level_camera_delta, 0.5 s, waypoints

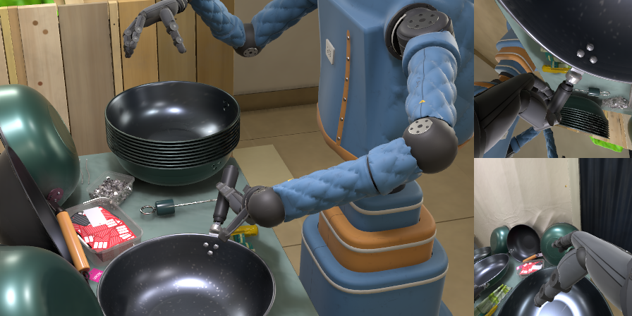R -176 699 1684, 14 64 -75, -94 -15 -30, 96, tips 17 -13 122, 29 106 124, 6 107 125, -18 107 121. L -9 872 1338, -60 0 80, -50 -78 -38, 22, tips 16 -29 123, 25 -66 124, 6 -67 124, -14 -43 56. Camera 1008, 1 51 86, 100 -1 0

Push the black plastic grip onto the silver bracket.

R500500500 L500507501497500501485t504475491i499514496m500515494r500501500
